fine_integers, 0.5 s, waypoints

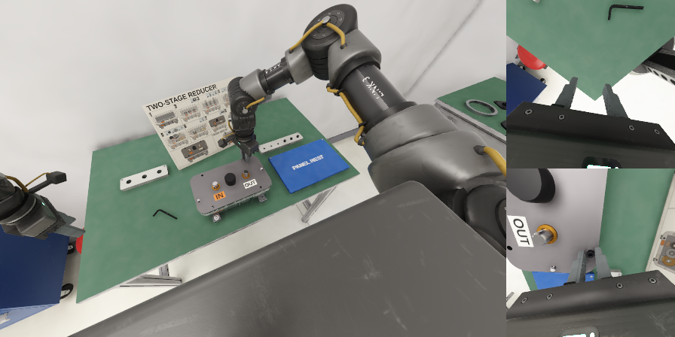R 537 -168 106, 0 -1 -100, 95 32 0, 18. L 430 380 192, 0 -1 -100, -85 -53 0, 48. Base. Camera 117 -27 665, 53 -22 -82, -38 -92 0
53673,-16782,10629,18252,25477,-40,1760,42971,38013,19181,27422,-15208,21,4750,0,0,0

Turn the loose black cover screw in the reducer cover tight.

53688,-16803,10703,15194,27402,-37,0,42983,37993,19214,27434,-15221,-7,4751,-1,0,0
